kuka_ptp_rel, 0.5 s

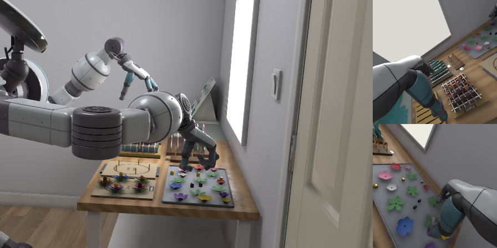R joints 126 32 -89 104 62 -65 50, 783 52 81, 0 0 -100, 88 47 0, 28, tips 24 25 133, 25 92 135, 9 55 92. L joints 23 67 57 117 79 -101 7, 501 623 242, 0 0 -100, -100 0 0, 119, tips 21 14 152, 30 -130 154, 6 -130 154. Torso joints 276. Camera 742 -1548 538, -1 98 -18, 100 2 7

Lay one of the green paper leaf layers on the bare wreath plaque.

R: PTP_REL {A1 0.01, A2 -0.03, A3 0.11, A4 0.79, A5 -3.45, A6 -5.17, A7 9.14}
R: GRIP(28.7)
